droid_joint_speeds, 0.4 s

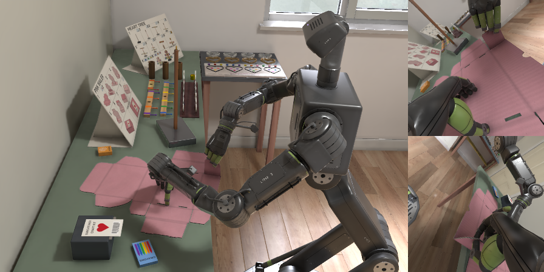R joints 33 55 -56 128 57 -55 -25, 362 -117 831, 27 -3 -96, 14 99 1, 0, tips 17 39 106, 19 53 108, 6 43 66, -10 40 58, -21 40 53. L joints 50 24 -55 75 79 -69 -52, 508 54 796, 0 -1 -100, -8 100 -1, 75, tips 15 -3 124, 21 -93 125, 4 -92 124, -12 -91 122, -28 -92 108. Torso joints 408. Base. Camera 263 1307 1755, 9 -87 -49, -99 -12 4

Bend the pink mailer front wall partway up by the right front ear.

[0.13, -0.05, 0.02, -0.13, 0.24, -0.09, -0.07, 1.00, 0.000, 0.000, 0.000, 0.000, 0.000, 0.000, 0.000, 0.003, -0.008, -0.002, 0.004, -0.003, -0.001, 0.003, -0.005, -0.01, -0.01, 0.00, -0.03, 0.00, 0.01, -0.03, 0.17, 0.000, 0.000, 0.000, 0.000, 0.000, 0.000, 0.000, 0.000, 0.000, 0.000, 0.000, 0.000, 0.000, 0.000, 0.000, 0.000, 0.000, 0.000, 0.000]
